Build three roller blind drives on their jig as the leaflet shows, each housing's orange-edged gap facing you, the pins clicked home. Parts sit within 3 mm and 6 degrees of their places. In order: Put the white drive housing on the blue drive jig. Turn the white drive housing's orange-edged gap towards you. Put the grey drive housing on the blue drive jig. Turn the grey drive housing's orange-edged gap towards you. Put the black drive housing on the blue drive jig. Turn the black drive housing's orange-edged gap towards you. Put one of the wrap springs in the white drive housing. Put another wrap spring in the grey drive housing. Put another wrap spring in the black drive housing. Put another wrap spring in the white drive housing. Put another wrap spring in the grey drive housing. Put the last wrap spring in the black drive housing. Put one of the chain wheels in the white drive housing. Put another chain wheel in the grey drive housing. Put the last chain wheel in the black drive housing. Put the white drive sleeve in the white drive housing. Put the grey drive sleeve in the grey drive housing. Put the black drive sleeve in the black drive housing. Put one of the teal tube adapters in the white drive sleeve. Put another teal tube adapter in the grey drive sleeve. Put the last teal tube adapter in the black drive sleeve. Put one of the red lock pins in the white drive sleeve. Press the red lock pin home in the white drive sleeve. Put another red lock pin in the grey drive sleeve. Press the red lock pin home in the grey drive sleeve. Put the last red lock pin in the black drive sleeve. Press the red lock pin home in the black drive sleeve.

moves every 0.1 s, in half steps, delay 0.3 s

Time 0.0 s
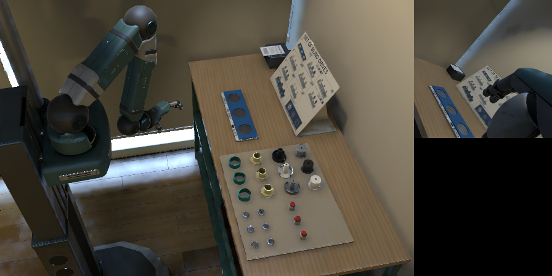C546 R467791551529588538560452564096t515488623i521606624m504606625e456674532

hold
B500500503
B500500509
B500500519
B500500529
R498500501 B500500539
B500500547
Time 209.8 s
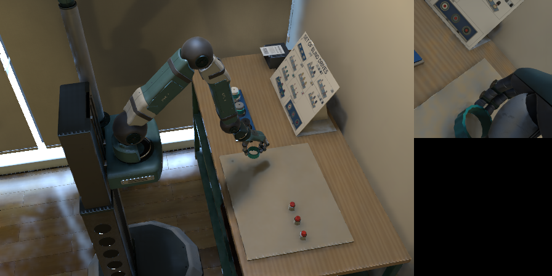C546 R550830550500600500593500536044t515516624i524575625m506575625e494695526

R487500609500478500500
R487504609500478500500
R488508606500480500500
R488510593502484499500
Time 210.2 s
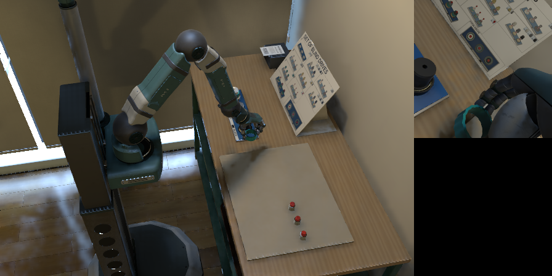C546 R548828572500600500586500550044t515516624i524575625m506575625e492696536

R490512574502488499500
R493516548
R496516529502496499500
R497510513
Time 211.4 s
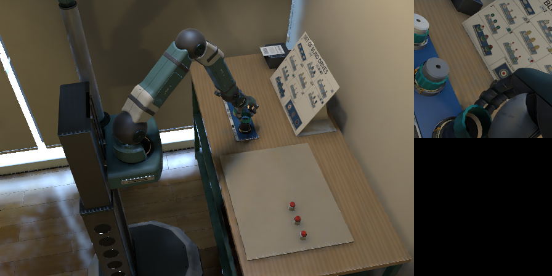C546 R546832597500600500577500564044t516516624i524575625m506575625e491704547

R501522502
R501528502
R500532500
R500530500500500500500
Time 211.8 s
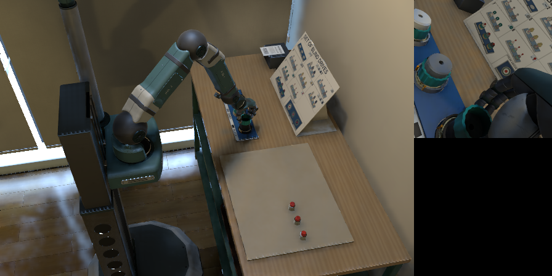C546 R546836597500600500577500564044t516516624i524575625m506575625e493707549

R500524500
R500514500
hold
hold
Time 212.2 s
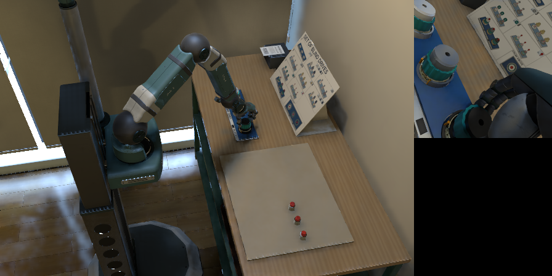C546 R546842597500600500577500564044t516516624i524575625m506575625e495711550

R500500500
hold
Rt500511499i499495499m500495499
R500498500t500504500i500498500m500498500
R500496500t500499500i500501500m500501500
R500490500t500497500i500503500m500503500
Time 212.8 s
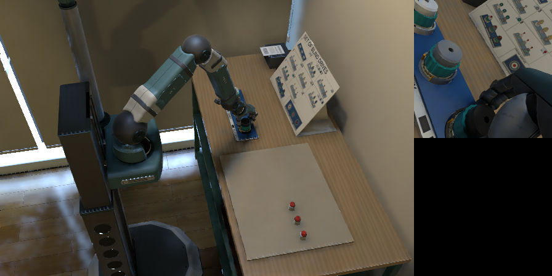C546 R546844597500600500577500564044t516516624i524575625m506575625e496712551

R499484498t500495500i500505500m500505500
R499468498t500492500i500510500m500509500
R499458498t500496500i500507500m500507500
R500468500
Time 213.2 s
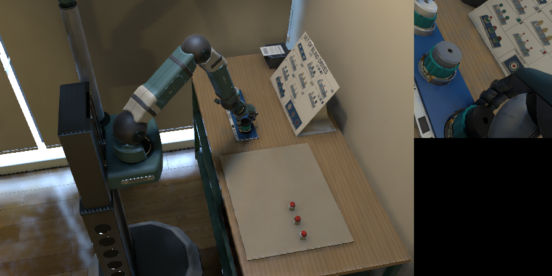C546 R546842597500600500577500564049t515513625i524577625m506577625e495710550

R500488500
hold
hold
R505484484500504500500t500507500i500494500m500494500
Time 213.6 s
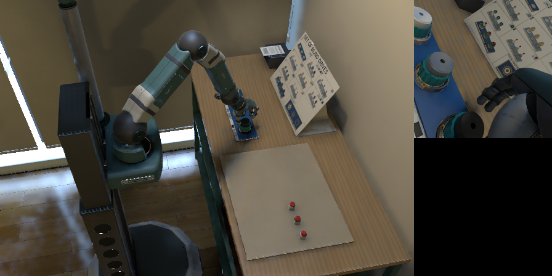C546 R545836597500600500577500564061t515508625i524585626m506585625e493706548

R514470464500508500500t500513500i500488500m500488500
R524466435500514500500t500512500i500488500m500488500
R532472411500518500500t500507500i500493500m500493500
R536480397500522500500t500503499m500498499
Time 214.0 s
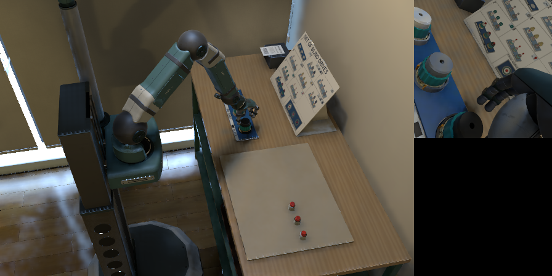C546 R546834595500600500578500562055t515512625i524582626m506582625e492703546

R537488395498522501500t500502500i500496500m500496500
R537492395498522501500t500499500i500499500m500499500
R539494394500524500500t500504499i500497499m500497499
R540496391500524500500t500503500i500499500m500499500
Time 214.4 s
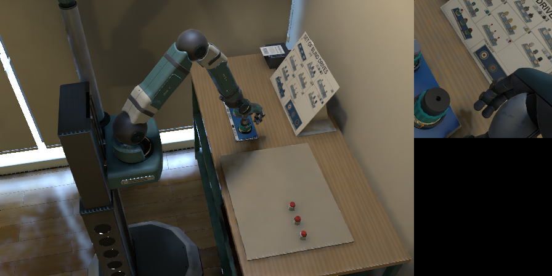C546 R552829577500600501586500551036t516521624i524572626m506572625e494698536

R540498391498524501500t500504500i500497500m500498500
R538498392498524501500t500507498i499495499m500496499
R538500392499524498500t499499500i500499500m500501500
R538500392499524498500t499498500i500502500m500501500
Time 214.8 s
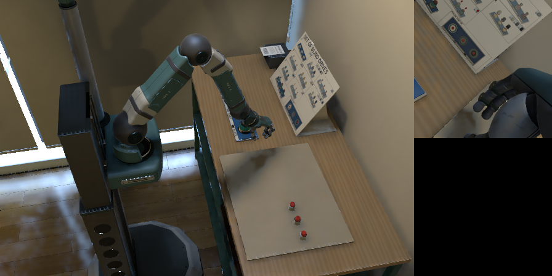C546 R560827556500600500593500536030t516524624i524569625m506569625e497697525

R538502392498524501500m500502501
R537504390498522501500t500499501
R538506392499522498500
R538508392499522498500
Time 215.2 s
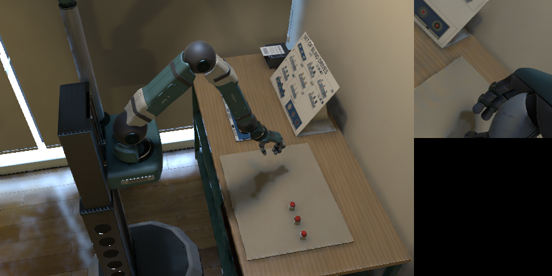C546 R568827534500600501598500519028t515525624i524568625m506569625e500697515

R537510390500522500500
R535514391500522500500
R534522396500520500500
R530528412499516498500
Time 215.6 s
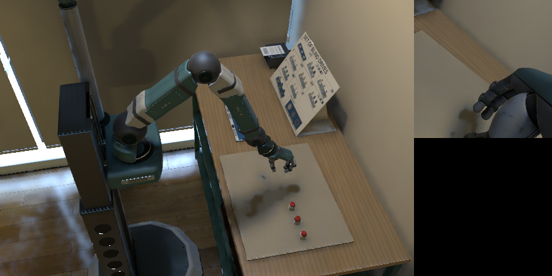C546 R576829513500600500600500503030t515525625i524569625m506569625e504700505

R522532431499512498500
R512530456
R506524477500504500500
R502514490
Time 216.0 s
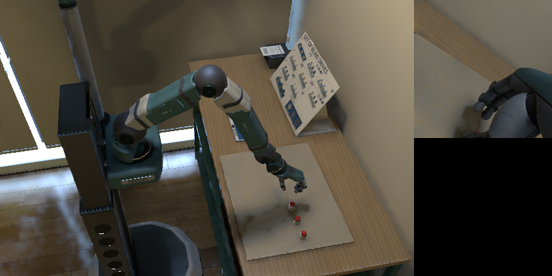C546 R582834494500600500599500490030t515525625i524569625m506569625e508707497

hold
R500500500
hold
R500502500t500506500i500496500m500495500
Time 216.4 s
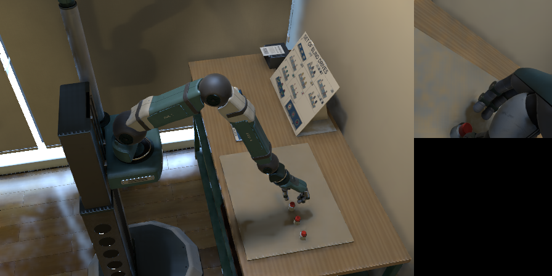C546 R584838490500600500599500487030t515525625i524569625m506569625e510709495

R499518498
R499532498t500506500i500496500m500495500
R497532499t500505500i500496500m500495500
R498522501t500505500i500496500m500495500
R500510500t500505500i500496500m500495500
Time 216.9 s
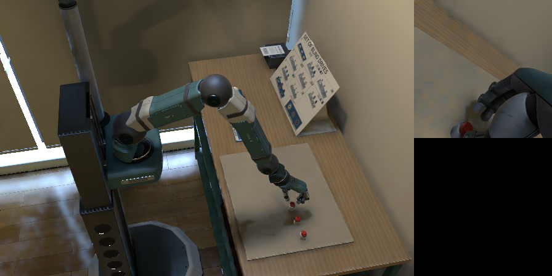C546 R584840490500600500599500487021t515529625i524566625m506565625e512712495

R500504500t500505500i500496500m500495500
Rt500500499i500496500m500501500
Rt500503499i500499500m500499499
Rt500509497i499498499m500496498
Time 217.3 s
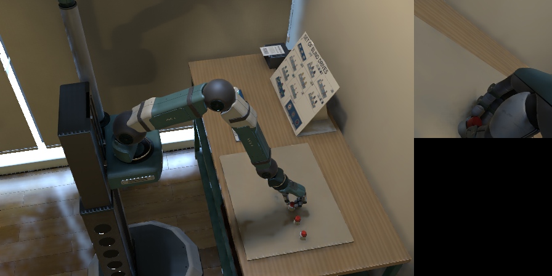C546 R584844490500600500599500487012t515534625i524561625m506560626e513714495

Rt501515495i499496498m500493497
Rt501513496m500494498
hold
R500494500i499495499
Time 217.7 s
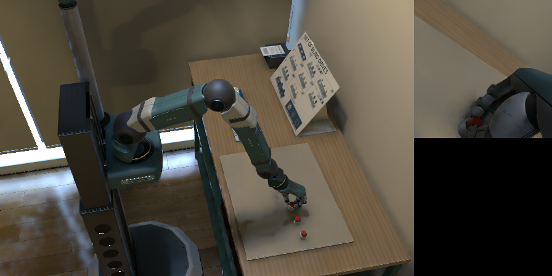C546 R583844490500600500599500487010t515535624i524560625m506560625e513714495

R500488500
R500474500
R499462503
R495452513500496500500
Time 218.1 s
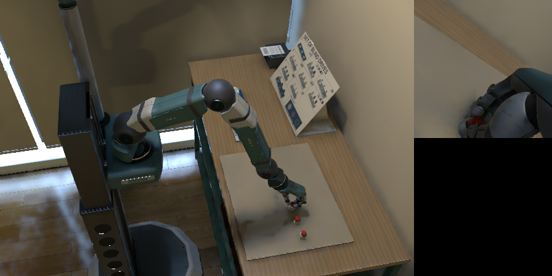C546 R583844490500600500599500487010t515536624i524561625m507560625e513713495

R490448529500494500500
R483448560500488500500
R476456588500482500500
R469468604500478500500
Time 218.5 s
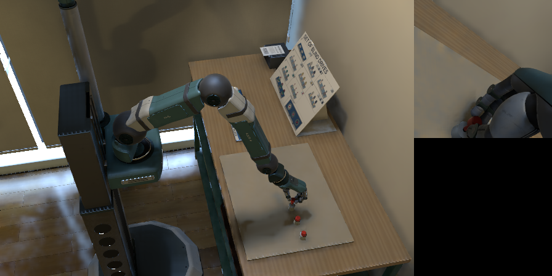C546 R583835491500600500599500488010t515536624i524561626m507560626e508706497

R467476610501478502500t501512497i499494498m499493497
R468484612501478502500t501514495i499493497m499492496
R469488613501476502500t501515495i499492497m499491496
R468492616500476500500
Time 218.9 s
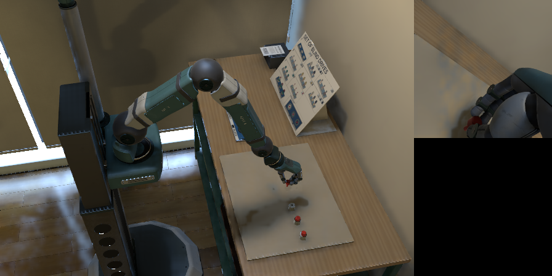C546 R577827509500600500600500501009t515536624i524561626m507560626e502699506

R466494617502476499500m500492497
R466496617502476499500
R466498617501476502500
R465500615501476502500
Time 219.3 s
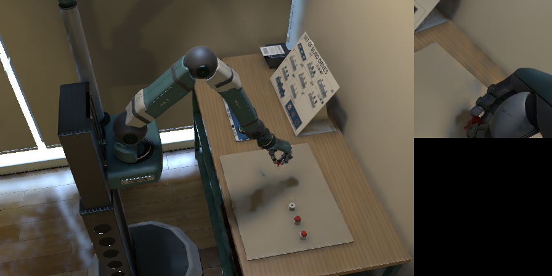C546 R571825532500600500598500518009t515536624i524560625m506559625e499696516

R465500615500476500500
R465500615500476500500
R465500615500476500500
R465500618500476500500
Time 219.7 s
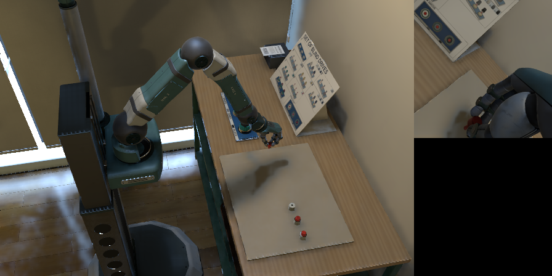C546 R564824555500600500594500535009t515536624i524560625m506559625e496696527

R465500615502476499500
R465500615502478499500
R465500615501478502500
R465500613501480502500
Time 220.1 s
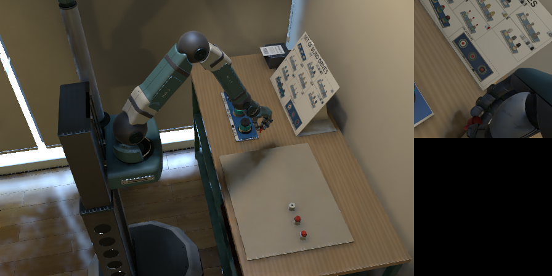C546 R557824578500600499586500551009t515536624i524560625m506559625e493698537

R465500613502480499500
R463500614502480499500
R465502613500480500500
R465502613500482500500t501513496i499494498m500493497
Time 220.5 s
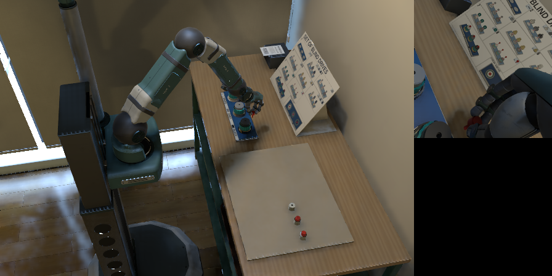C546 R551825601500600500577501564009t515536624i524560625m506559625e490702547

R465504613502482499500t501514495i498493497m500492496
R464506612502484499500t501515495
R465508609502484499500
R469508596502486499500i499493498
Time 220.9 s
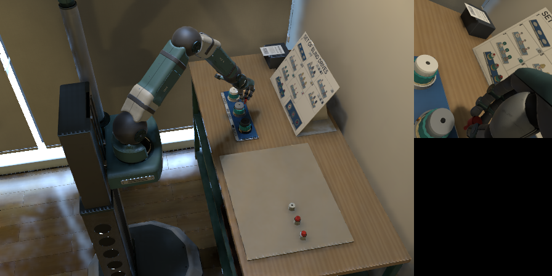C546 R544825624500600499567501574009t515536624i524560625m506559625e486709557

R475510577502490499500
R483512551500494500500
R489514532500496500500
R495508516502498499500
